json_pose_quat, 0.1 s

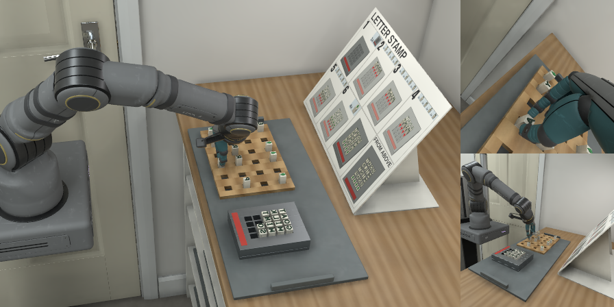R 468 27 42, 0 1 -100, 0 100 1, 5, tips 12 25 104, 13 49 106, 6 36 62. Base. Camera 232 -1017 913, 19 76 -63, 98 -22 3
{"arm": {"position": [0.468, 0.027, 0.042], "rotation": [0.000, 0.001, -1.000, -0.003], "gripper": 0.005, "thumb": [0.012, 0.025, 0.104], "index": [0.013, 0.049, 0.106], "middle": [0.006, 0.036, 0.062]}, "base": [0.000, 0.000, 0.000]}

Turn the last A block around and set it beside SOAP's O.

{"arm": {"gripper": 0.000, "thumb": [0.013, 0.027, 0.104], "index": [0.014, 0.044, 0.106], "middle": [0.006, 0.037, 0.062]}}
